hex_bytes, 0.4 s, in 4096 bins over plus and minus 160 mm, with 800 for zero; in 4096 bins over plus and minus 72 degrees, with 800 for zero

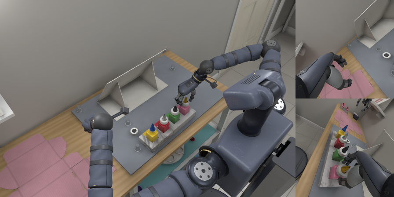R 209 994 884, 1 100 1, -92 1 -40, 46, tips 15 16 124, 24 77 126, 6 77 125, -10 40 66, -21 39 60. L -201 871 597, 0 100 1, 59 1 -80, 48, tips 15 -15 125, 24 -78 126, 6 -78 125, -10 -41 66, -21 -39 59. Base. Camera 1985, 0 74 67, 100 -1 0

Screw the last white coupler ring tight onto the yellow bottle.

8017FB8077F58023AF847800800800800800800800800800800800800800800800800800800800800800816800800800800800800800800800800800800800800800800800800
